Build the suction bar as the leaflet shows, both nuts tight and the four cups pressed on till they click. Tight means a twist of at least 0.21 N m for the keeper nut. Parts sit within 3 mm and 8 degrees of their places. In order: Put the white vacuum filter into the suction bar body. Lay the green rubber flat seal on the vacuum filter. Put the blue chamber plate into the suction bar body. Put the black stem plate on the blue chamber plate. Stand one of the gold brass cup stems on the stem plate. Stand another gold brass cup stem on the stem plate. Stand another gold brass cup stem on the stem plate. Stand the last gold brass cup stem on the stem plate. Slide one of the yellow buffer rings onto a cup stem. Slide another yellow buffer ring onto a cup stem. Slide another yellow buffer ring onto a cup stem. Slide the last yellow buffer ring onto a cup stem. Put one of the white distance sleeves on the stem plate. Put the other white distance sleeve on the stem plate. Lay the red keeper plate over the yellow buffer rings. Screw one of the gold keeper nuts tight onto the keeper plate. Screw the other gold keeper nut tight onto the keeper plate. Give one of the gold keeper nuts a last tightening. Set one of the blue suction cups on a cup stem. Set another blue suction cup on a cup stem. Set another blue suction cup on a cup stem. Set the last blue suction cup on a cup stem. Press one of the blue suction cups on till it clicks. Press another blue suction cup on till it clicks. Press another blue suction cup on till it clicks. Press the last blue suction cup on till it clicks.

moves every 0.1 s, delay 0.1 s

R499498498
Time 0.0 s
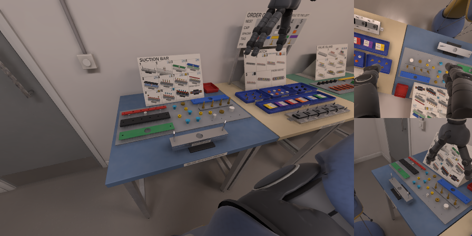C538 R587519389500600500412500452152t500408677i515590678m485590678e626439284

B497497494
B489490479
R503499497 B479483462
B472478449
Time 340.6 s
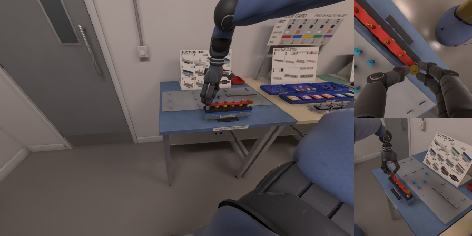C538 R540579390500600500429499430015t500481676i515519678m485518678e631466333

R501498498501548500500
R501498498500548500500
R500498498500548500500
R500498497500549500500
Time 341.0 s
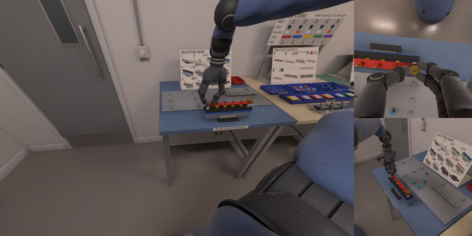C538 R540579389500600500400500494015t500481676i515519678m485518678e633468334

R500498497500549500500
R499498498500548500500
R499498498501548499500e504508506
R499498498501548499500
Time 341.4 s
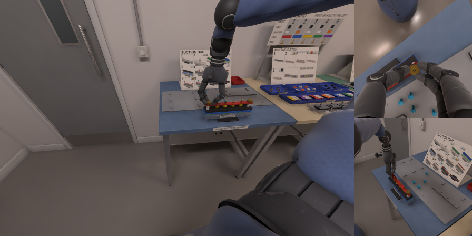C538 R540579389500600500421500562015t500481676i515519678m485518678e634471335

R498498498500548500500t500507497i500493498
R499498498500542500500t500503499i500497499m500497499e499498498
R499498498500532500500t500500499i500501500m500501500e496489492
R499498498501511500500t500499500i500502500m500502500
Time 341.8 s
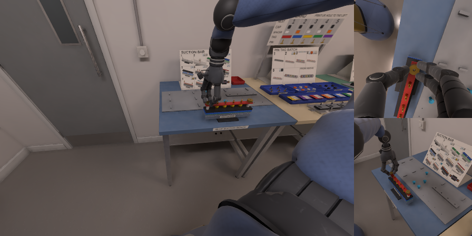C539 R540579388500600500475500597016t500480677i515519678m485518678e634471335

R500498499500489500500t500498500i500503500m500503500
R501498499500471500500t500497500i500504500m500504500
R501499500500459500500t500497500
R501499499500453500500i500501500m500502500
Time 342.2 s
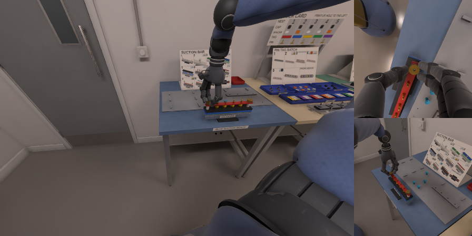C538 R540579389500600500446500584023t500477676i515523678m485522678e632467333

R501499499500452500500m500501500
R500498500500452500500t500499500
R500498500500452500500
R500498500500453500500
